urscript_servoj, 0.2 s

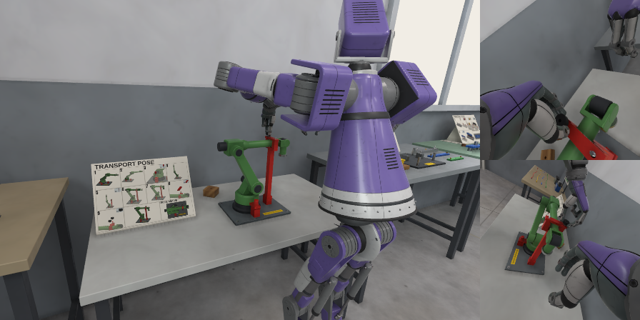R joints 58 54 -32 100 89 -84 -33, 453 -234 391, -2 -3 -100, 42 91 -3, 41, tips 15 19 124, 24 75 125, 6 75 126, -10 40 66. L joints 111 28 -105 102 64 -56 60, 505 -4 392, 0 1 -100, -91 42 0, 20, tips 16 -30 124, 24 -64 125, 6 -66 125, -10 -40 60. Torso joints 526. Base. Camera -552 679 614, 86 -43 -29, -43 -90 4
servoj([1.0115, 0.9437, -0.5602, 1.7414, 1.5476, -1.4672, -0.5738]) # right
rq_move(146) # right
set_thumb([0.015, 0.019, 0.124]) # right
set_index([0.024, 0.075, 0.125]) # right
set_middle([0.006, 0.075, 0.126]) # right
set_ring([-0.010, 0.040, 0.066]) # right
servoj([1.9309, 0.4807, -1.8319, 1.7767, 1.1230, -0.9835, 1.0549]) # left
rq_move(202) # left
set_thumb([0.016, -0.030, 0.124]) # left
set_index([0.024, -0.064, 0.125]) # left
set_middle([0.006, -0.066, 0.125]) # left
set_ring([-0.010, -0.040, 0.060]) # left
set_torso([0.526])
set_base([0.000, 0.000, 0.0000])

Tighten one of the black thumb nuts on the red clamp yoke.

servoj([1.0123, 0.9430, -0.5610, 1.7414, 1.5463, -1.4676, -0.5734]) # right
rq_move(145) # right
set_ring([-0.010, 0.041, 0.065]) # right
servoj([1.8945, 0.5374, -1.7961, 1.6869, 1.4178, -0.7969, 0.4224]) # left
rq_move(242) # left
set_thumb([0.016, -0.046, 0.120]) # left
set_index([0.023, -0.055, 0.122]) # left
set_middle([0.006, -0.059, 0.122]) # left
set_ring([-0.010, -0.040, 0.058]) # left
set_base([0.000, 0.000, 0.0002])
